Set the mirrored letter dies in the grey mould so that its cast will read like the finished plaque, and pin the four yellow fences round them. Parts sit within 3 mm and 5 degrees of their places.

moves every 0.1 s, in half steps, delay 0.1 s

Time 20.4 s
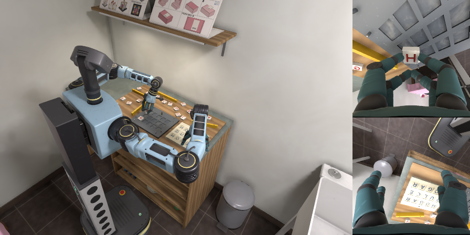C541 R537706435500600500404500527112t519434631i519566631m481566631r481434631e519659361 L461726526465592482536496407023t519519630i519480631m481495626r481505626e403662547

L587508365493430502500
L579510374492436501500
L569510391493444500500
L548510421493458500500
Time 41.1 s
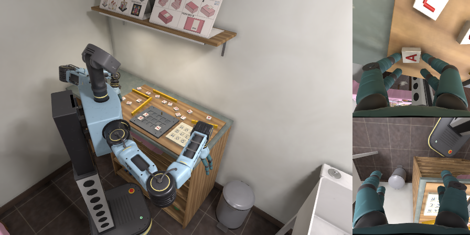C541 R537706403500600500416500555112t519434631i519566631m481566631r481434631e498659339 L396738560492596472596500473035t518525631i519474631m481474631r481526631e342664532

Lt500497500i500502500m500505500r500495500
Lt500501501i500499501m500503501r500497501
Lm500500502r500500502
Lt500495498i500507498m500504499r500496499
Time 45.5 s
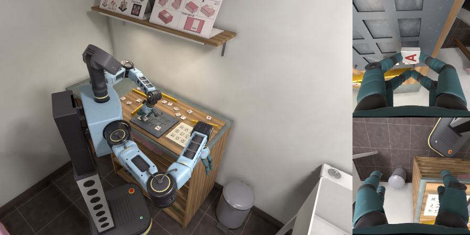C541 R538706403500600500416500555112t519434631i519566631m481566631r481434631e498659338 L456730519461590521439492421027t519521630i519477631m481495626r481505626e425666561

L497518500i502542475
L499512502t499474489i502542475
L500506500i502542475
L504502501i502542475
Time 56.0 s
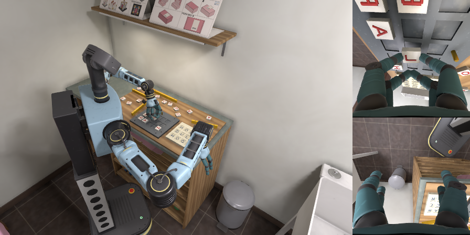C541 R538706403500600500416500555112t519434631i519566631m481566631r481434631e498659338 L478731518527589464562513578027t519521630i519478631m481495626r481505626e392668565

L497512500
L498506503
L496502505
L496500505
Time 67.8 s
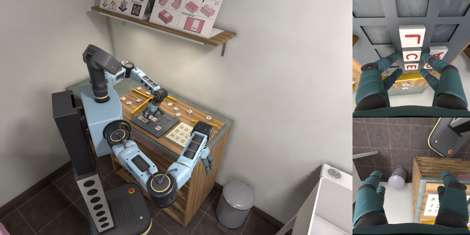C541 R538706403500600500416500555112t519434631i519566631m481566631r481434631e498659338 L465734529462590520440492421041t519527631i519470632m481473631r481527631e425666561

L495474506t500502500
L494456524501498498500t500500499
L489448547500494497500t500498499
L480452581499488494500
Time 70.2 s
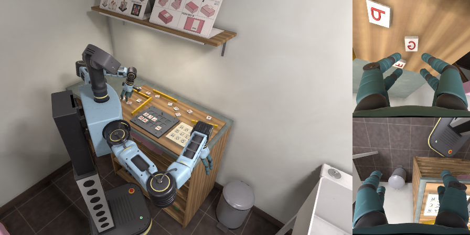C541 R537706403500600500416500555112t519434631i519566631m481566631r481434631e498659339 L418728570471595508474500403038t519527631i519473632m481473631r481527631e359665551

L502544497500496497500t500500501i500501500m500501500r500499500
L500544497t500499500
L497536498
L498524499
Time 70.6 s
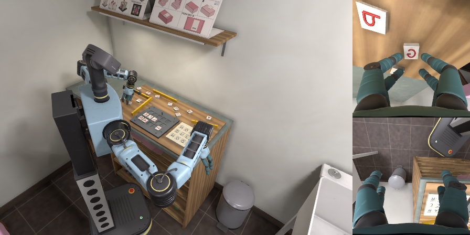C541 R538706403500600500416500555112t519434631i519566631m481566631r481434631e498659339 L418736570472596507476500403035t519526631i519475631m481475631r481525631e361664552

L498512499500500500500m500499500
hold
hold
hold
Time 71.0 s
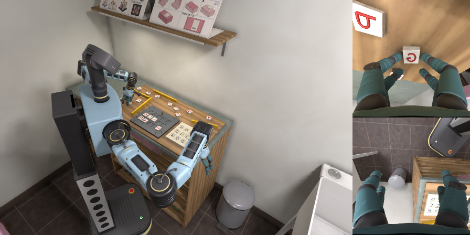C541 R538706403500600500416500555112t519434631i519566631m481566631r481434631e498659339 L418738570472596507476500403035t519526631i519474631m481474631r481526631e361664553

Lt500495500i500507500m500506500r500494500
Lt500497500i500505499m500504499r500496499
Lt500489497i500518494m500517495r500482494
Lt500498500i500503500m500504500r500495500
Lt500501500i500499500m500503501r500497501
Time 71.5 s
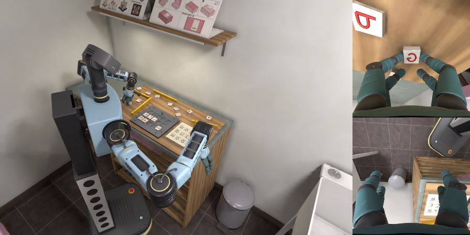C541 R537706403500600500416500555112t519434631i519566631m481566631r481434631e498659339 L418738570472596507476500403026t519522630i519480630m481483629r481517629e361664553

Lm500500503r500501503
Lm500502501r500499501
Lt500489497i500518494m500514494r500486494
Lt500478492i500533485m500528484r500471484
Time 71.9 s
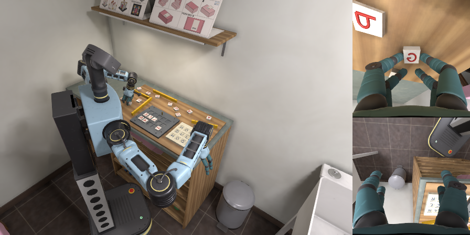C541 R537706403500600500416500555112t519434631i519566631m481566631r481434631e498659339 L418738570472596507476500403029t519523631i519478631m481485631r481515631e361664553

Lt500472487i500541476m500535476r500464476
L498496499m500526482r500474481
L500484500t500472487r500474482
L504468498500498500500i500540476
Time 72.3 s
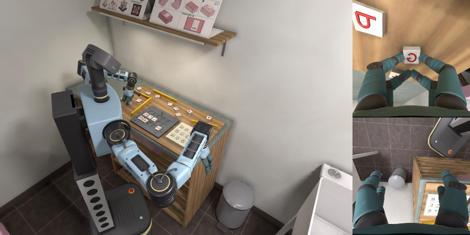C541 R538706403500600500416500555112t519434631i519566631m481566631r481434631e498659339 L418738570472596507476500403023t519520630i519481630m481495626r481505626e361664553

L518448493502492501500t500473488
L537436488500484503500
L568434477499468504500
L594442466497456508500
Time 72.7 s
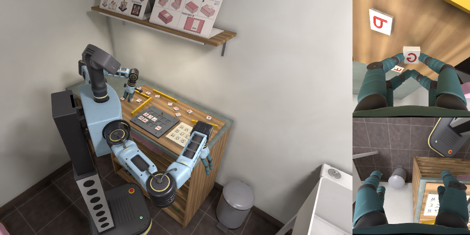C541 R537706403500600500416500555112t519434631i519566631m481566631r481434631e498659339 L422729569471596505482500402023t519520630i519481630m481495626r481504626e363664554

L615456452495446509500
L622468443495440509500
L624480431494438508500
Re500502500 L621488424494436505500e623486521
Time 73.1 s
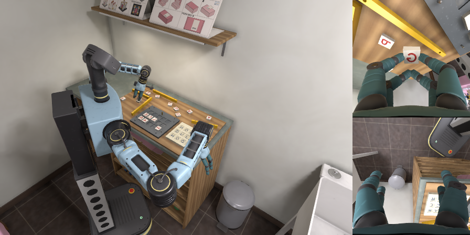C541 R538706403500600500416500555112t519434631i519566631m481566631r481434631e498659339 L442722560466594493515498401023t519520630i519481630m481495626r481504626e381662563

L618496416494436505500
L614502411494436505500
L609510405492436504500
L603516403490438503500
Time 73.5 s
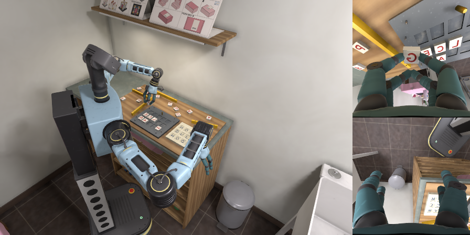C541 R538706403500600500416500555112t519434631i519566631m481566631r481434631e498659338 L463721545468592477550496414023t519520630i519481631m481495626r481504626e402661565

L588522409492444501500
L573524422493452500500
L547528445496468499500e536506492
L526528467497480498500
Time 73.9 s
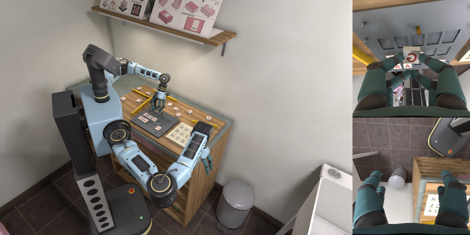C541 R538706403500600500416500555112t519434631i519566631m481566631r481434631e498659338 L478724530476590464575494434023t519520630i519481631m481495626r481504626e416663564

L509526485
L502522494
hold
L499506502
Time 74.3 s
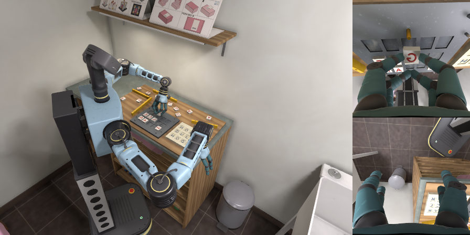C541 R538706403500600500416500555112t519434631i519566631m481566631r481434631e498659338 L481729527478590461579493439023t519520630i519481631m481495626r481504626e419663563

hold
hold
hold
L494508501500498497500
L492516501498496496500
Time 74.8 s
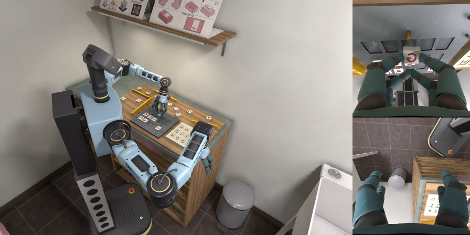C541 R538706403500600500416500555112t519434631i519566631m481566631r481434631e498659338 L481730527479590461579492439023t519520630i519481631m481495626r481504626e418664563

L492522501
L493520502500498497500
L496516502
L497512500
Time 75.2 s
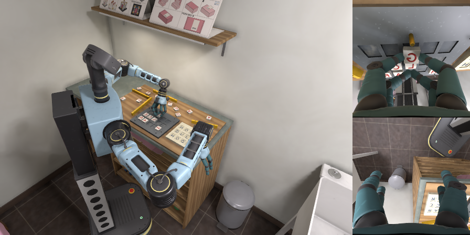C541 R538706403500600500416500555112t519434631i519566631m481566631r481434631e498659338 L480733527481590460579491440023t519520630i519481631m481495626r481504626e417665563

L498508503
L498502506
L498500506
hold
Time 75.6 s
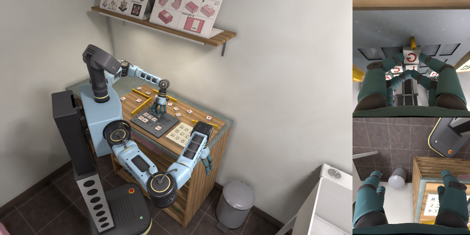C541 R538706403500600500416500555112t519434631i519566631m481566631r481434631e498659338 L480734528481590461579490440023t519520630i519481630m481495626r481504626e417666563

hold
hold
L498500499502500504500t500486495i500523490m500514492r500486492
L500500497505500506500t500501500i500501500m500501500r500501500
L500500497508500506500t500502500i500498500m500498500r500502500
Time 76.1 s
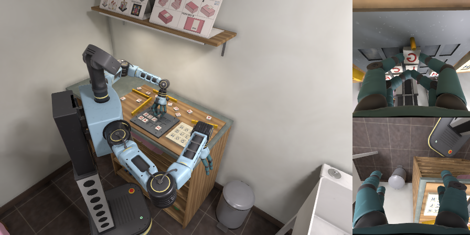C541 R538706403500600500416500555112t519434631i519566631m481566631r481434631e498659338 L480734528481590461579491440023t519520630i519481631m481494626r481505626e417666563

Lt500504500i500496500m500496500r500504500
Lt500507500i500492500m500487502r500513502
L498500499502500501500t500508501i500492500m500484503r500516503
Lt500504500i500495500m500485503r500516503
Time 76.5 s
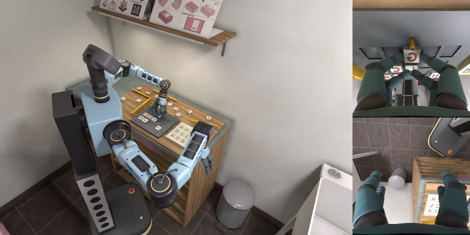C541 R538706403500600500416500555112t519434631i519566631m481566631r481434631e498659338 L480734528478591464580495440032t519525630i519477631m481490627r481509627e419665563

Lt500499500i500499500m500489502r500511502
Lt500498500r500507501
L497496500m500496501r500504501
L496484502
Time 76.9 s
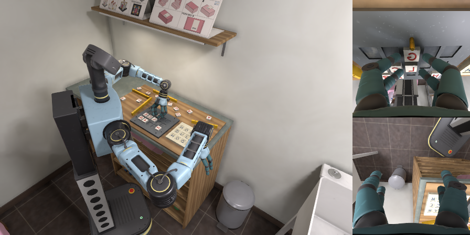C541 R538706403500600500416500555112t519434631i519566631m481566631r481434631e498659338 L480734528478591464580496440040t519528630i519472631m481475630r481525630e420665563

L495468506
L489450521501500498500
L480438545
L469442580504500498500
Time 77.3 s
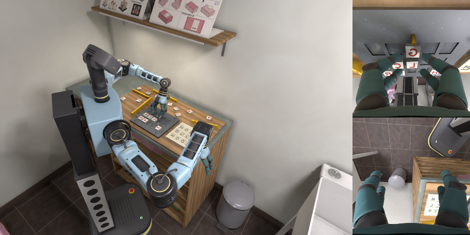C541 R538706403500600500416500555112t519434631i519566631m481566631r481434631e498659338 L479730529478591465580496440039t519528631i519473631m481473631r481527631e418664563

L457454608506500499500
L448472629507500498500
L445484640507500498500
L443494643507500498500e460494502
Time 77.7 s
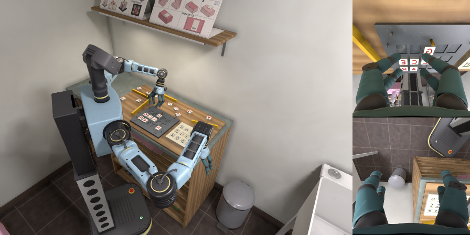C541 R538706403500600500416500555112t519434631i519566631m481566631r481434631e498659338 L473721546479592467580496440039t519528631i519473631m481473631r481527631e409661565

L444500644508500499500
L443508643508498499500
L443514643510498497500
L443520643510500497500
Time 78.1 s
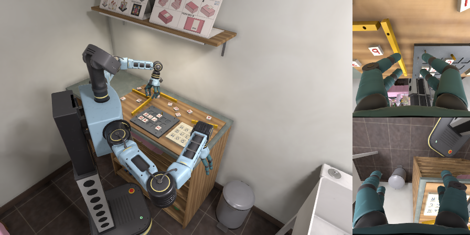C541 R538706403500600500416500555112t519434631i519566631m481566631r481434631e498659338 L464721571481593470580497440039t519528631i519473631m481473631r481527631e402661565

L445524640511500499500
L452526622
L461524599508500499500
L473522565
